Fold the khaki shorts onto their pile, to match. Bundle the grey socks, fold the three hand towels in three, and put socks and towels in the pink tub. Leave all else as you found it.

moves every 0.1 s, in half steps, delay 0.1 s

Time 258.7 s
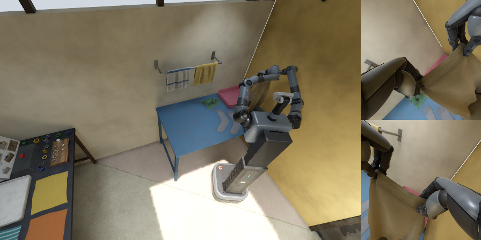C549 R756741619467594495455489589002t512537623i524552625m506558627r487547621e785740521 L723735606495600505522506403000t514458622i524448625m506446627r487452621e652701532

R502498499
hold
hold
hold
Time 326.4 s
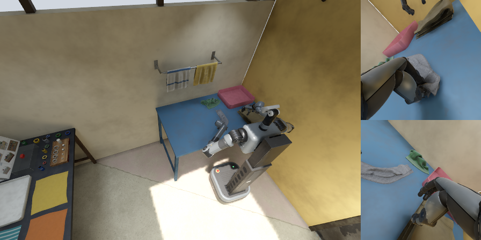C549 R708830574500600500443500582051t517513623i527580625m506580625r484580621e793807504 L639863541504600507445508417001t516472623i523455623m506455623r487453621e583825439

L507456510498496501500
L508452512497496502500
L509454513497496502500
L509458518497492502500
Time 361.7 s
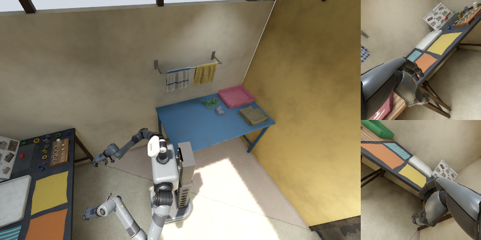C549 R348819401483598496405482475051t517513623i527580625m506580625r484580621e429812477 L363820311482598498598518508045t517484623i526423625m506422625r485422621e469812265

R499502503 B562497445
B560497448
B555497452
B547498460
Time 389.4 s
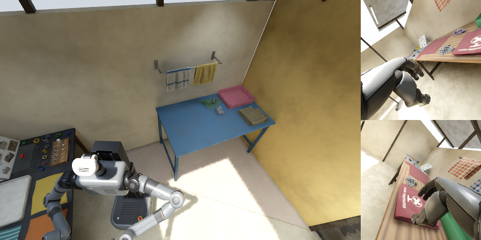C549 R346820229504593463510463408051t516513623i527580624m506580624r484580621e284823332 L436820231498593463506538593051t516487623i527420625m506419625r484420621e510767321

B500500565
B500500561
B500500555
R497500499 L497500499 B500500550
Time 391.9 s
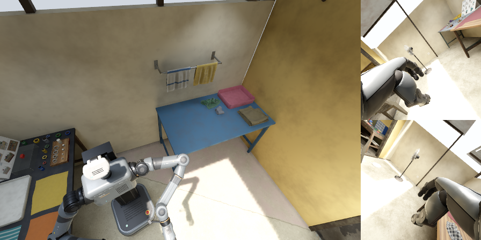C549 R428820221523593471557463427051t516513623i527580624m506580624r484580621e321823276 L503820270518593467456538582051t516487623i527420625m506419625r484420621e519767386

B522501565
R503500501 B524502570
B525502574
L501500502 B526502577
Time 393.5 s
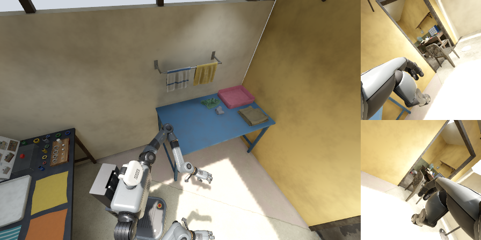C549 R561820282537593500593463500051t516513623i527580624m506580624r484580621e451823232 L568820371537593493409537516051t516487623i527420625m506419625r484420621e486767455

B516501545
R499498498 L499498498 B514501538
B511501532
B508501525
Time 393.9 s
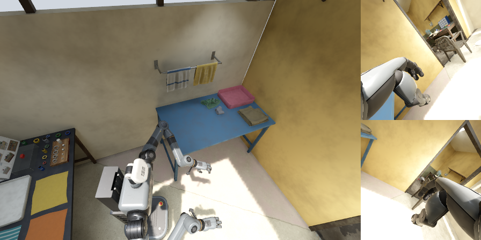C549 R574820300537593505592463512051t516513623i527580624m506580624r484580621e473823236 L569820390537593498407538504051t516487623i527420625m506419625r484420621e476767462

R496500498 L499500498 B505501516
B503501509
B503501503
L501498497 B507501503
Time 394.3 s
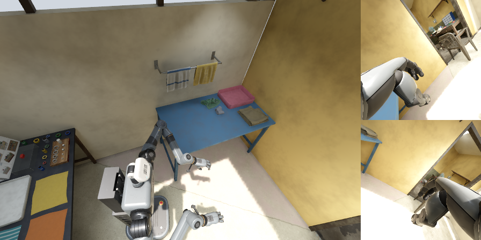C549 R577820306537593506591463516051t516513623i527580624m506580624r484580621e481823238 L569820395538593500407538500051t516487623i527420625m506419625r484420621e472767464

R502500499 L502500499 B514501505
B521501506
B528501506
B534501506
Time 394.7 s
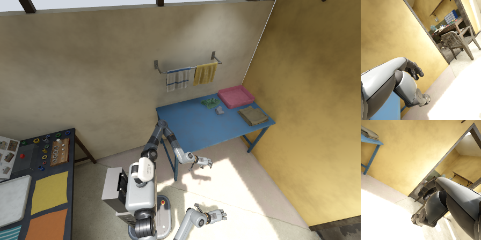C549 R584820310537593507591462518051t516513623i527580624m506580624r484580621e488823240 L574820399538593501407538497051t516487623i527420625m506419625r484420621e475767466

B540501508
B546501510
B552501512
B556501513
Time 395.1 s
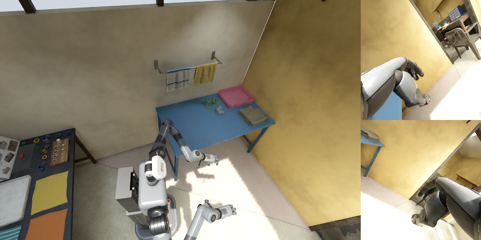C549 R604820318536593509590462522051t516513623i527580624m506580624r484580621e509823244 L590820407538593503408538494051t516487623i527420625m506419625r484420621e487767469

B560501515
B564500517
B567500518
B568501520
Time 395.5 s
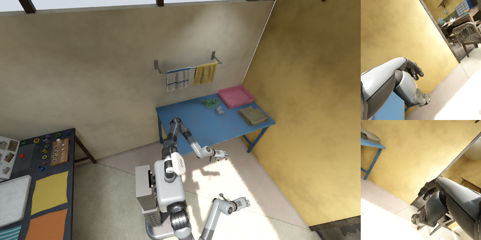C549 R632820331536593511589463527051t516513623i527580624m506580624r484580621e541823251 L613820419537593505408538489051t516487623i527420625m506419625r484420621e506767475

B571501523
R499500503 B571501522
B571501521
B571501523
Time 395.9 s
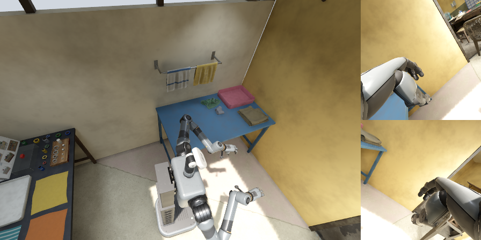C549 R663820348535593513587463533051t516513623i527580624m506580624r484580621e577823263 L638820435537593507409538482051t516487623i527420625m506419625r484420621e527767483

B570501522
B568501522
B565501521
B562501521
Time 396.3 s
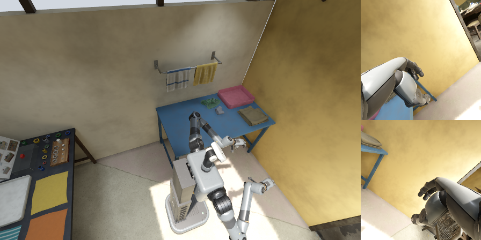C549 R692820367534593516584463539051t516513623i527580624m506580624r484580621e612823276 L662820452536593510410537476051t516487623i527420625m506419625r484420621e548767493

B557501519
B553501518
B548500515
R499498498 B543500513
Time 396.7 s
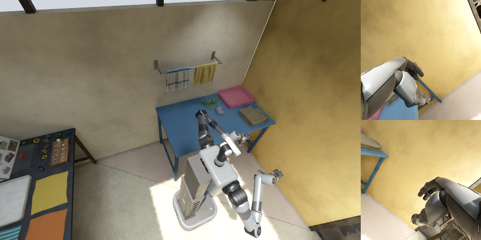C549 R715820385533593518582463544051t516513623i527580624m506580624r484580621e641823290 L679820467536593512412537471051t516487623i527420625m506419625r484420621e564767502

B537500512
B530500512
B523500509
B517500506
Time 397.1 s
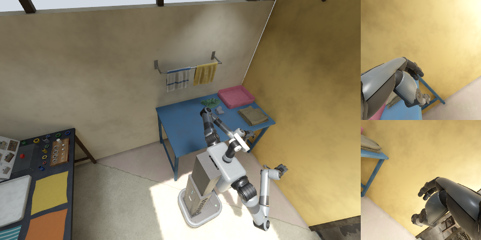C549 R729820396532593519580463546051t516513623i527580624m506580624r484580621e659823299 L690820477535593513413537468051t516487623i527420625m506419625r484420621e574767508

B510500504
hold
R496498498
hold
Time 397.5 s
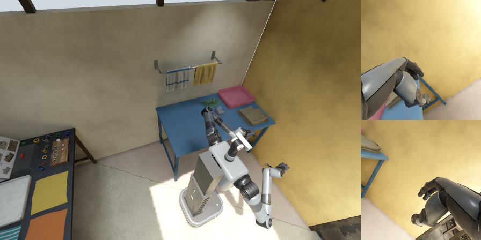C549 R732820398532593519580463547051t516513623i527580624m506580624r484580621e665823302 L693820479535593513413537467051t516487623i527420625m506419625r484420621e577767510

hold
hold
hold
hold
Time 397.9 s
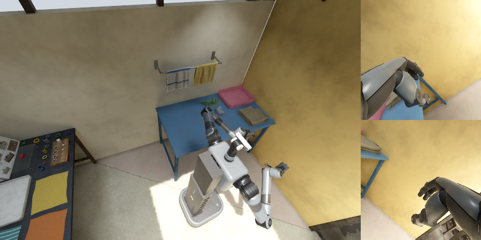C549 R731820398532593519580463547051t516513623i527580624m506580624r484580621e665823302 L692820479535593513413538467051t516487623i527420625m506419625r484420621e577767510

hold
B502500500
B510500500
B523500500
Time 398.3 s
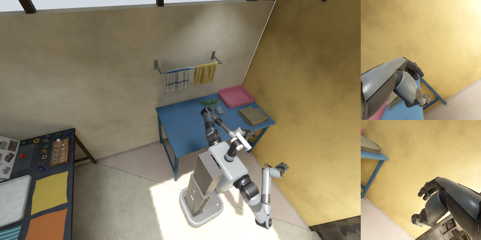C549 R731820398532593519580462547051t516513623i527580624m506580624r484580621e665823302 L692820479535593513413538467051t516487623i527420625m506419625r484420621e577767510

B538500499
B549500499
B556500499
B559500499
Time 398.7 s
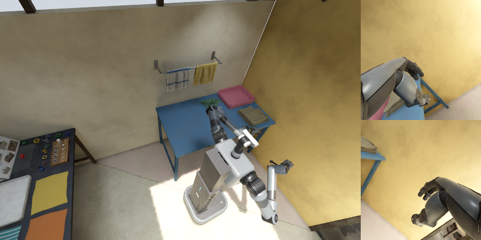C549 R748820406532593519580463547051t516513623i527580624m506580624r484580621e679823308 L708820487535593513413538467051t516487623i527420625m506419625r484420621e590767517

B558500499
B552500500
B542500500
B530500500
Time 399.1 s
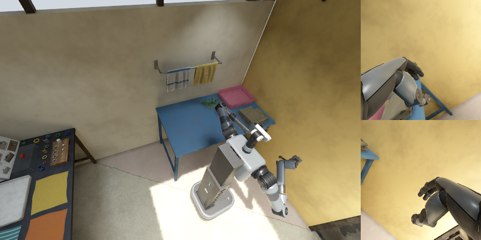C549 R770820417532593519580463547051t516513623i527580624m506580624r484580621e701823319 L731820498535593513413537467051t516487623i527420625m506419625r484420621e613767528

B517500500
B506500502
B502500507
B503500515
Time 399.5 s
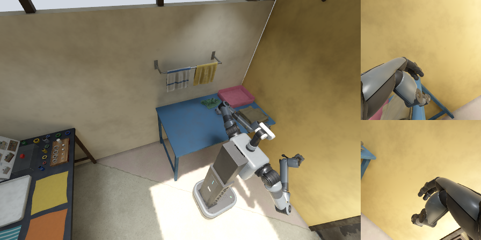C549 R776820420532593519580463547051t516513623i527580624m506580624r484580621e709823323 L737820501535593513413537467051t516487623i527420625m506419625r484420621e621767531

B507500523
R503502505 L503504505 B510500530
B513500536
L498500501 B515500542
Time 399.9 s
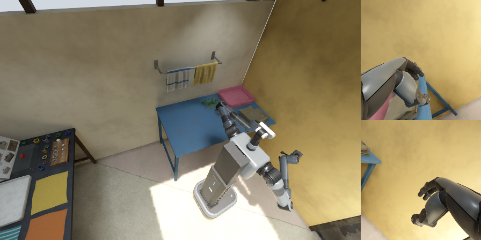C549 R777820432531593521576463553051t516513623i527580624m506580624r484580621e716823329 L732820509534593516416538461051t516487623i527420625m506419625r484420621e616767532

R498500501 B517501547
L498500501 B519501553
B521501558
B523501562
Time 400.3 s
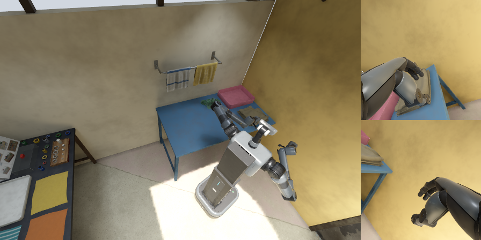C549 R777820457527593526567463564051t516513623i527580624m506580624r484580621e732823345 L721820527531593521423538449051t516487623i527420625m506419625r484420621e603767532

B524501567
B525502571
R498498501 B527502576
B528502577
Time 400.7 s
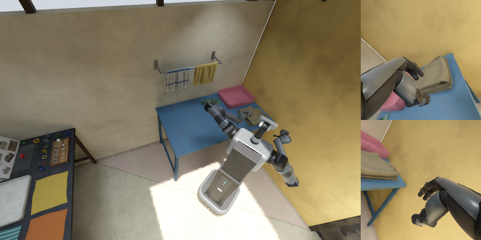C549 R771820492521593531552463577051t516513623i527580624m506580624r484580621e750823372 L701820549526593527435538434051t516487623i527420625m506419625r484420621e586767528

L498500501 B529502579
B529502582
B530502583
B530503582
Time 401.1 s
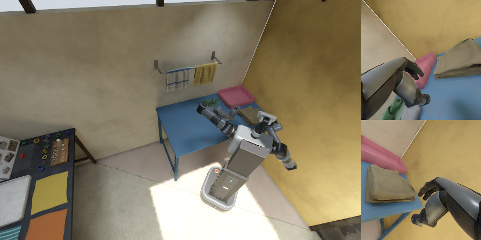C549 R755820530513593535532463587051t516513623i527580624m506580624r484580621e764823409 L673820568519593532454537420051t516487623i527420625m506419625r484420621e567767520

B530503583
L498500501 B529503582
B529502578
B529502577
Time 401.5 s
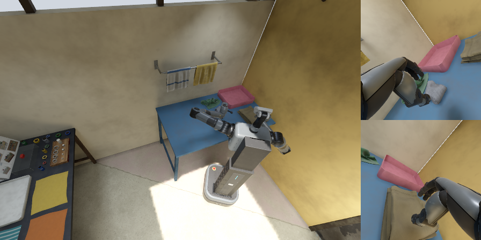C549 R729820565503593537509463592051t516513623i527580624m506580624r484580621e768823449 L640820580510593536476537411051t516487623i527420625m506419625r484420621e549767506

B527502575
B526502574
B525502569
B523502564
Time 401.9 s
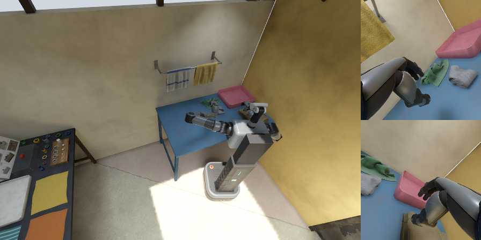C549 R699820589495593537487463592051t516513623i527580624m506580624r484580621e763823486 L609820584501593537497537407051t516487623i527420625m506419625r484420621e537767491

B522502559
B520502554
R502500499 L503500501 B518502548
B515501542
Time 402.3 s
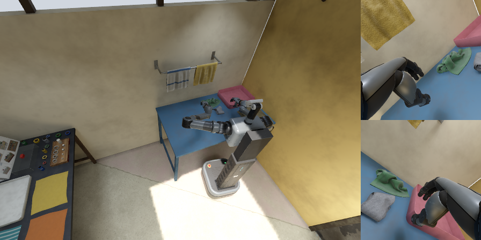C549 R671820602488593535471463588051t516513623i527580624m506580624r484580621e753823514 L584820581495593537513537408051t516487623i527420625m506419625r484420621e530767476

L502498499 B513501536
B511501531
B509501525
R502500499 B506501517
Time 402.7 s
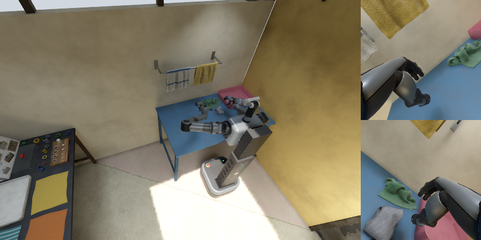C549 R655820608485593534462463585051t516513623i527580624m506580624r484580621e744823530 L570820578491593536523538410051t516487623i527420625m506419625r484420621e527767468

R504500499 L503500501 B503501511
hold
hold
hold
